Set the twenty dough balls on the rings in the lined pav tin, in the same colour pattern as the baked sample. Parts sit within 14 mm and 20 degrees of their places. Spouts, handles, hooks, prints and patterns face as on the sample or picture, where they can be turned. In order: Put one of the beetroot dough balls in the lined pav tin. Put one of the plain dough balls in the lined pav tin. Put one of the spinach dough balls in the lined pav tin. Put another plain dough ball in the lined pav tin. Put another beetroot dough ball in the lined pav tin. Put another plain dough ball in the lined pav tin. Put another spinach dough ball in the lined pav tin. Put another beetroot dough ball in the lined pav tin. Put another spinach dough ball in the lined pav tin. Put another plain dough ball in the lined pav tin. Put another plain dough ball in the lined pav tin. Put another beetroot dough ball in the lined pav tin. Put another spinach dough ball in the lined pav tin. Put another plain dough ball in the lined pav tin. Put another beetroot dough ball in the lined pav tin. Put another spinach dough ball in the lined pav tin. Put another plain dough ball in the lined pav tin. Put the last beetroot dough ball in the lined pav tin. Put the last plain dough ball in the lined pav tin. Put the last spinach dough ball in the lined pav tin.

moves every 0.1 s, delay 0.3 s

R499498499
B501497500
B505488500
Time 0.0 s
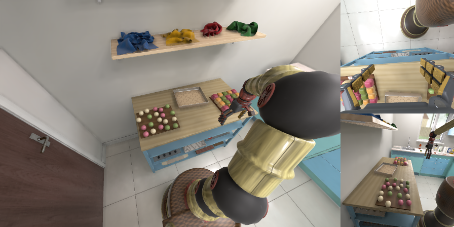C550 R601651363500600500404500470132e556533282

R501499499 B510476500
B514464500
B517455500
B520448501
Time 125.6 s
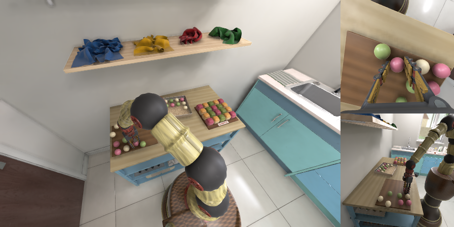C550 R433709349500600500425500434045e488562305

hold
hold
hold
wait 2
R501490499
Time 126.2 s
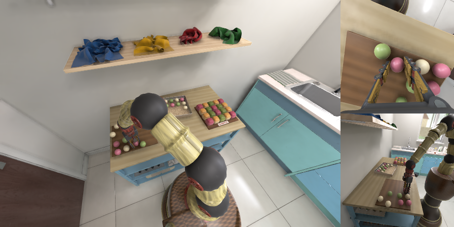C550 R433709349500600499425500434043e488562305

R502480500
R505472503501502501500
R513470507500505500500
R526477518500509500500
R537486528500512500500
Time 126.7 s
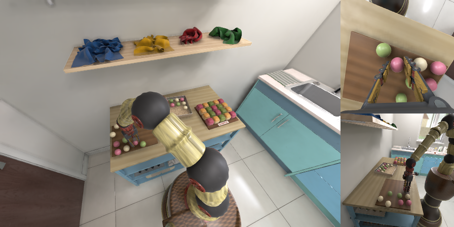C550 R433703349500600500424500435042e490560303

R543494532500513500500
R543496532500513500500
R543497531500513499500
R543498531500513499500
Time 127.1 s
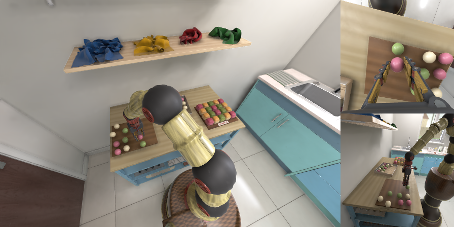C550 R445696359499600500416499446042e498554304

R543499531501513499500
R543498532501513499500
R543498532501514500500
R543498532501514500500
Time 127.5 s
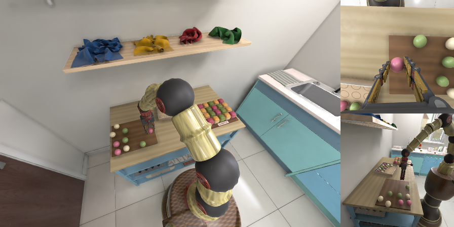C550 R464695372499600499407499464042e507554310

R544498531500513499500
R544498531500513499500
R543499532501513499500
R543499532501513499500
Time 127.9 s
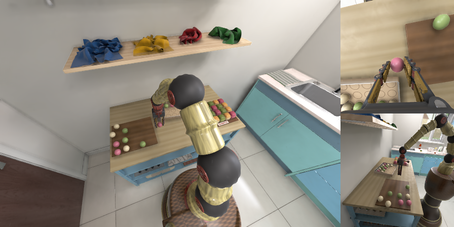C550 R482695387499600500401499484042e515555316

R543499531501513499500
R543498531501514500500
R543498532500514500500
R543498532500513499500
